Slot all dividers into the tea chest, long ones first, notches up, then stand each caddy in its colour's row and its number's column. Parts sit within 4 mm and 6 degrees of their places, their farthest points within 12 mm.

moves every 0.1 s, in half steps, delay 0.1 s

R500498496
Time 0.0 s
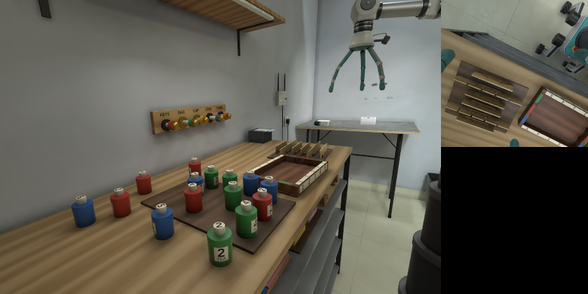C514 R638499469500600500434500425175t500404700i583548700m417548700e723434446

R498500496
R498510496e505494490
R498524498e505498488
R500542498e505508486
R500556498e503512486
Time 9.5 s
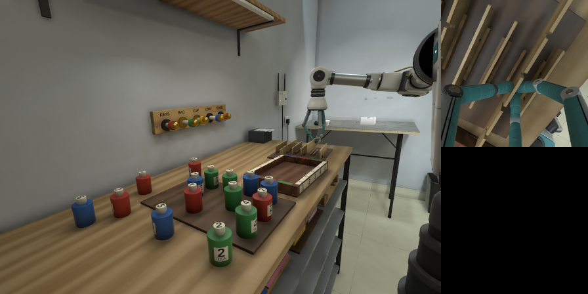C514 R611557497500600500582500442000t500493699i504503699m496504699e695496470

R481464466
R459460435
R439468407502502498500e448542522
R423480384502504498500e432542529
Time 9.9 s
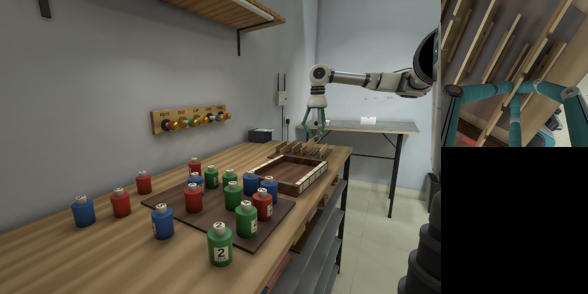C514 R609554494500600500582500442000t500493699i504503699m496504699e694497471

R414488373502506498500i479480488m521480487e421530534
R412492367502508500500e411514535
R412496365502508500500e405502537
R414498365500508500500e395498534
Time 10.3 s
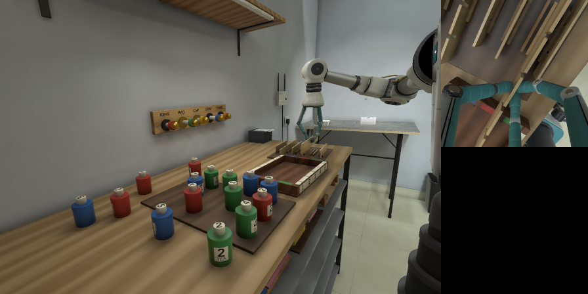C514 R597552476501600502580500440000t500492699i504503699m496503699e681503476

R414498365500508498500e385488535
R414498367500508498500e371480530
R412498367500508500500e364466525
R414502367500508500500e360460519
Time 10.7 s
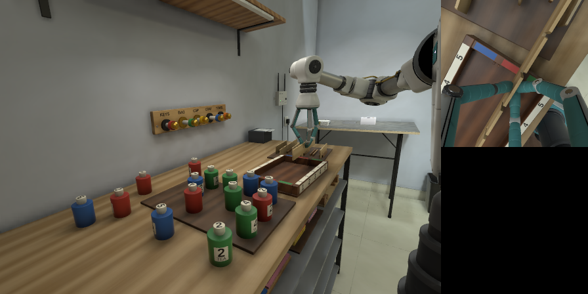C514 R583552455501600502577500437000t500492699i504503699m496503699e662503482

R420508373500506500500i480481487m520480487e363460509
R436520397e388468501
R454528424500502500500e424486498
R475526456
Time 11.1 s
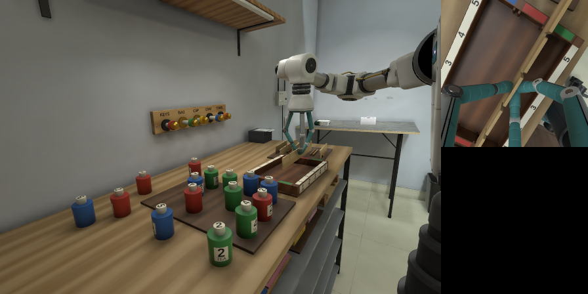C514 R570553436502600503575500434000t500492699i504503699m496503699e639497484

hold
hold
hold
Ri481480488m519480487
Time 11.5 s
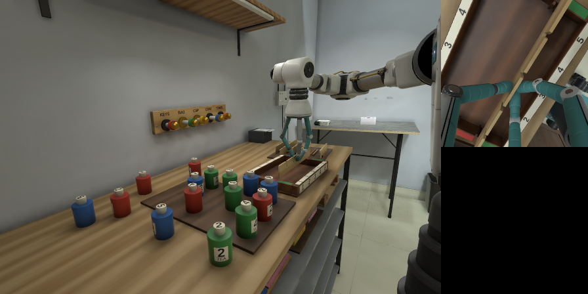C514 R567556431502600503575500434000t500492699i504503699m496503699e633497484

hold
hold
R498502498
R498506500
R498510500502502500500
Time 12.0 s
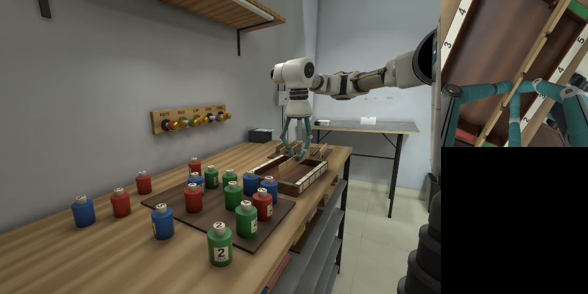C514 R567557431502600503575500434000t500492699i504502699m496503698e634497484

R498512498
R498510496
R498508494500500500500t500524490m518480488
R498510496
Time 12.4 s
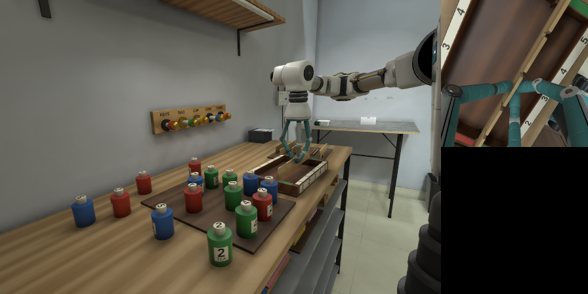C514 R567559431502600503574501433000t500492699i504502699m496503699e633498483

R500512498498500502500
R500518498498500504500
R502522500498500504500
R500526498498500504500i482480489m517479488
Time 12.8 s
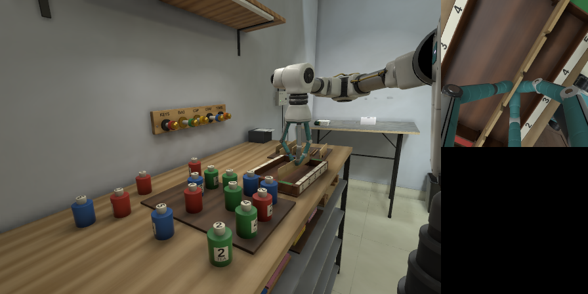C514 R567561431501600502574501433000t500492699i504503699m496503698e634499483

R500528498
R498526498
R498522498
hold
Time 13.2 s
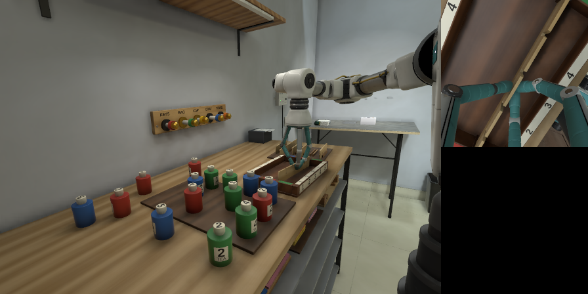C514 R567565431500600501574501433000t500492699i505502699m496503698e637501483

hold
hold
hold
Rt500519493i486486492m514486492
R500500498t500506498i495495498m504494498
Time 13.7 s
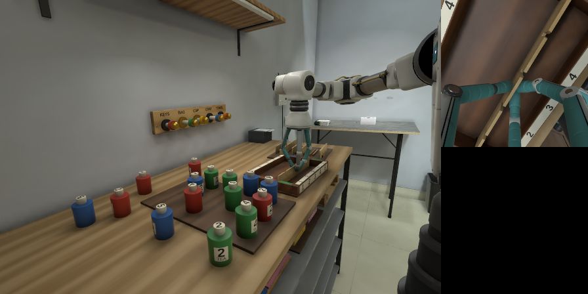C514 R567566431500600501574501433000t500492699i504503699m496503698e637501483

R500498498t500499500i501500500m499500500
R500492498
R500474498i501500500
R500452502t500499500i501500500m499500500
R505432518t500496500i504502500m496502500
